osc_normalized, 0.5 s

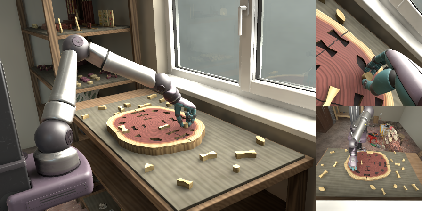R 625 86 68, 0 0 -100, 100 0 0, 15, tips 15 32 124, 22 62 125, 4 62 124, -10 40 67, -22 39 59. Base. Camera -94 -979 582, 46 83 -31, 86 -50 -6

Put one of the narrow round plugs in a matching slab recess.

[0.026, -0.196, 0.084, 0.021, -0.002, -0.097, 0.99, 0.000, 0.000, 0.000, 0.000, 0.000, 0.000, 0.000, 0.000, 0.000, 0.000, 0.000, 0.000, 0.000, 0.000, 0.000, 0.000, 0.000, 0.000]
